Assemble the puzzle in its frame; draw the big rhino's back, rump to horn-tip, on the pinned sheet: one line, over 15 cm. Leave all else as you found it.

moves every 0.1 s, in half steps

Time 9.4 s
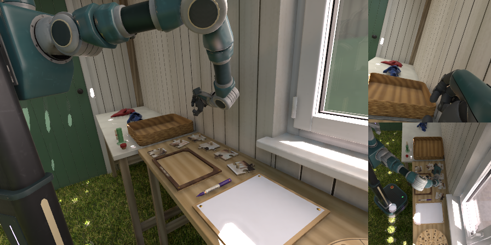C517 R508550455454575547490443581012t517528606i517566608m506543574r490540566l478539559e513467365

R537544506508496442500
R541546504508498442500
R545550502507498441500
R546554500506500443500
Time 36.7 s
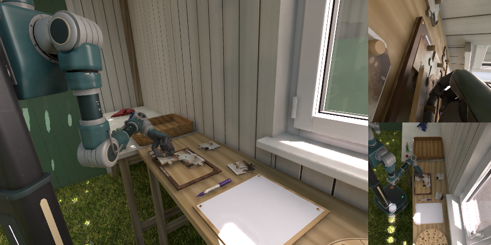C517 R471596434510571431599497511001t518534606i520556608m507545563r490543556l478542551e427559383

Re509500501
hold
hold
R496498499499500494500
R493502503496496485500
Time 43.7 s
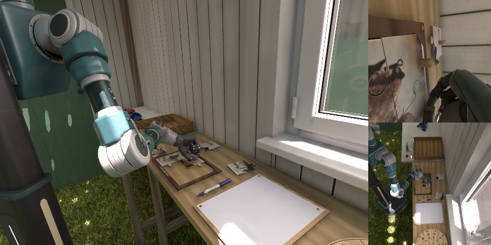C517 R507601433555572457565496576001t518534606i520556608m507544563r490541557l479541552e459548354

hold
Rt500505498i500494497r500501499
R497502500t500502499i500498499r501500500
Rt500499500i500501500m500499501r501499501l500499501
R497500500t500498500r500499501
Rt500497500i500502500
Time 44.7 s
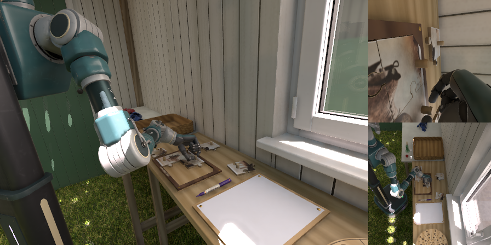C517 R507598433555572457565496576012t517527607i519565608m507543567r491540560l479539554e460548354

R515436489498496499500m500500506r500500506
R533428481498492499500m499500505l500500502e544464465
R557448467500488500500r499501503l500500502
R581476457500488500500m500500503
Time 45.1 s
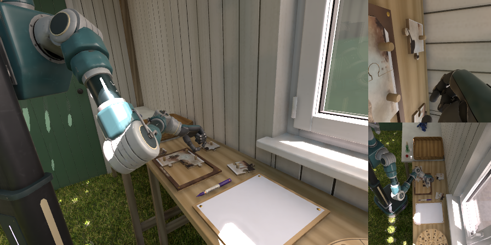C517 R516587428558572461560496580012t518528606i517566608m506543573r490540565l479539558e467541347

R596494450498488499500r500500501l500500502
R599498449498488499500r500500501
R596500450500488500500e545434460
R595502452501488498500e540438467
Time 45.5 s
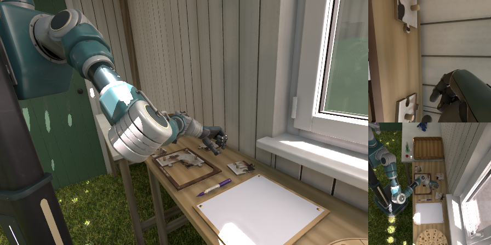C517 R536587418560571465553497585012t518528606i517566608m507543574r490540566l479539559e476528338

R583518458501488498500
R566536465500490497500
R538544480498494499500
R515540493500496500500
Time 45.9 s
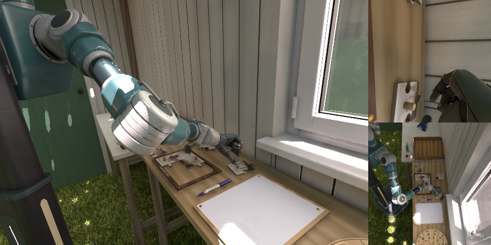C517 R549594412563571468548497588012t518528606i517566608m507543574r490540566l479539559e479524335

R500526500
hold
hold
hold
R498512499
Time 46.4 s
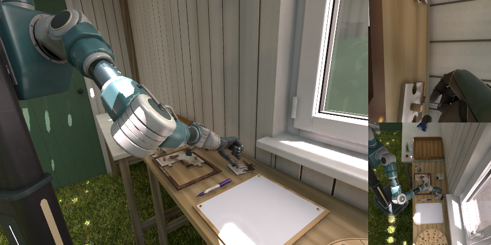C517 R548596412563571469547497588012t518528606i517566608m507543574r490540566l479539559e478525336

R498526499501502498500t500503500i500497500
R498530499t500505500i501495500
R499522502i501495500
R497512500i501494500
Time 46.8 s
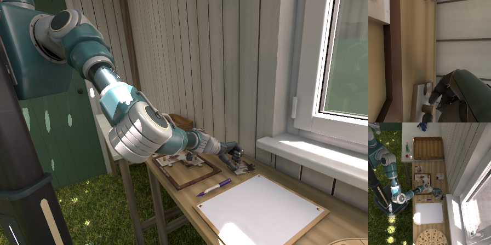C517 R548602412563571469548496588005t518532607i518562608m507543574r490540566l479539559e476529338

Ri500495500
Rt500501500i500495500
Rt500502500i500494500
R500500500i500499500
Rt500502499i500498498m500500499
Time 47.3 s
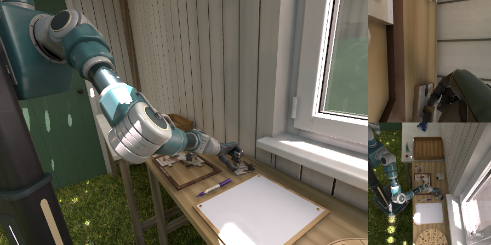C517 R549602412563571469548496588002t517533607i518557609m507543574r490540566l479539559e475529338

Rt501504497i501496496m500500497r500500497l500501498
Rt501506496i502493495l501500497
R497496500i501494497m500500497r500500497l501501497
R497478500t500507497i501493497m500500497r500500497l501501498
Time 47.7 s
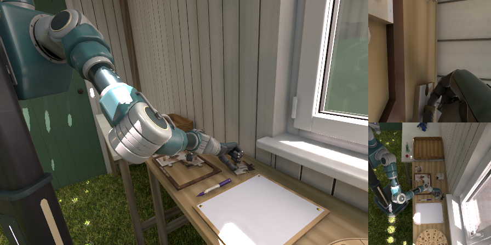C517 R548602412563571469548496588001t518534606i519556607m507543571r490540563l479540556e475529338

R496458499m500500497r500500497l501501498e522468486
R484434501500496500500m500500497l500500498e526452474
R467426502498492499500i502492496m500500497r500500497l500500498
R435442506498490499500
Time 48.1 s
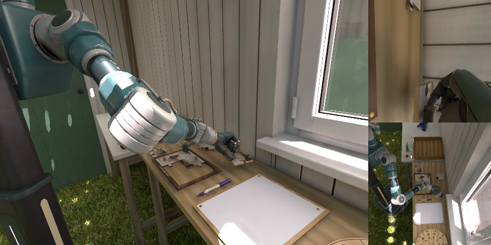C517 R544589412565570471545496589000t517534606i519556608m507544567r490540560l479540554e479522333

R408472509498492499500m500500497r500501497l500501498
R391492509500492500500m500500497l500501498
R388498510498490499500t501507496e456514479
R391500509498490499500m500501498r500501499l500501499e458514483
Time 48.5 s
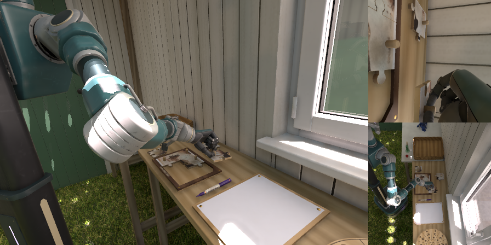C517 R523587414567570475538497592000t518534606i520556608m507544564r490541557l478541552e471523328

R391500509500492500500t501506497i500493496e457516485
R391500509500492500500t501507497m500501499e453518487
R390500511500490500500t501504498i500495497r499501499l500500499e451518490
R392500512498490499500t501503498i501496498e448520491
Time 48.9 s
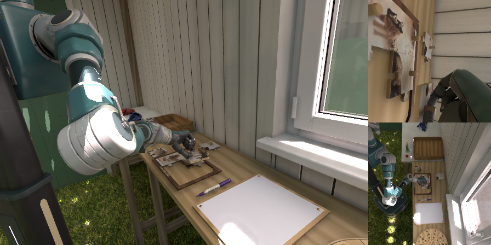C517 R501587417568570479532496595001t518534606i519556608m507545563r490542556l478542551e461526325

R393504510498490499500i501496498m500500501r500501500l500499500e449520493
R403516510501492498500t500504498e451520497
R421530508500492500500e454520502
R452540506i500495497l501500500e469518505
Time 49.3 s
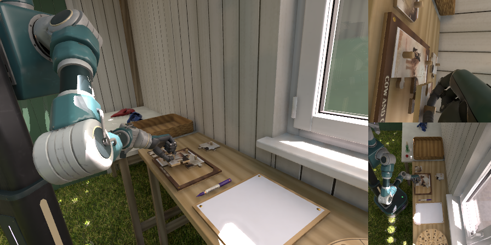C517 R483591419570569483526497596001t518534606i519556608m507545564r490543557l478541551e450531325

R481540503m500500499e485512507
R496530502t501505498r499500499
R499518502
Ri501494497
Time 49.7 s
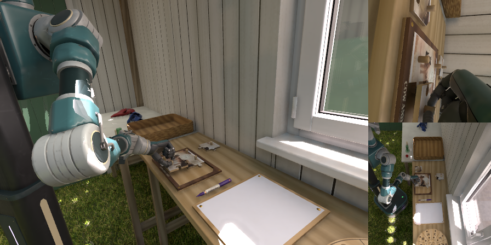C517 R482596419570569483526497596001t518534606i519556608m507545563r490543556l478541551e448533326

hold
R499500502l500501500
hold
Rt500506497
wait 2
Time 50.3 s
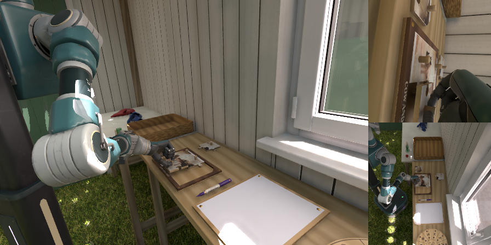C517 R482596419570570483526497596001t518534606i519556608m507545563r489543556l478542551e448533326

R499502502t501506497i501493496
hold
hold
hold
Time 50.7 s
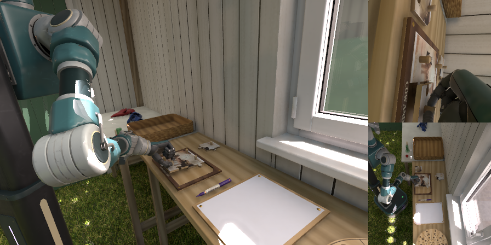C517 R482597419570570483526497596001t518534606i519556608m507545563r489543556l478542551e448533326

R497500500501500496500t501507496
R494502501501500488500
R493506503501498488500
R496506502500498493500
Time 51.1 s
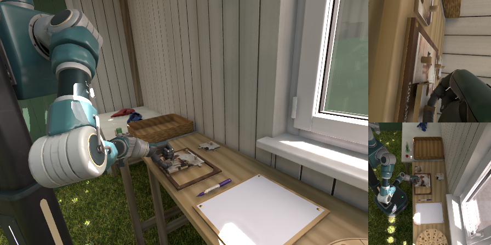C517 R481597419574566484525495597001t518534606i519556608m507545563r489543556l478542551e446534327

R499504502
R499504502
R499506502
R499508502
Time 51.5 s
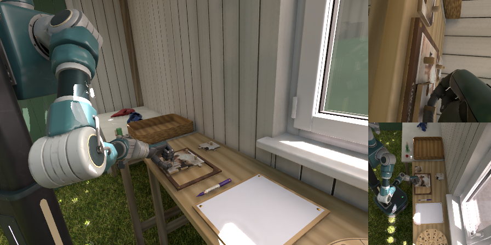C517 R481598419574565484525495597001t518534606i519556608m507545563r489543556l478542551e445534327

R499508502
R499508502
R499510502
R499498502
